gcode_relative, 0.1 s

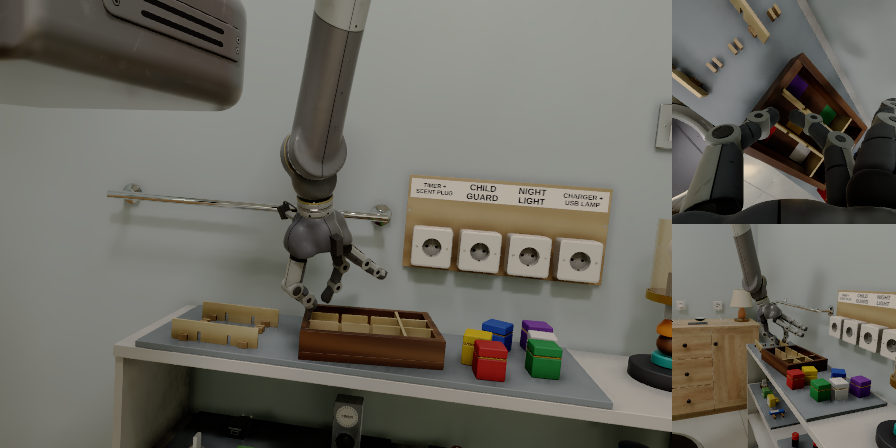R 648 82 104, 41 11 -90, 83 -45 33, 12, tips 0 -19 176, 30 123 159, 0 17 178, -30 123 159. Camera -190 -338 323, 90 43 -9, 43 -90 7

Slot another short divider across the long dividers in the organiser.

G91 G1 X-4.1 Y23.9 Z0.7 A-1.9 B-0.3 C5.0 S11.8
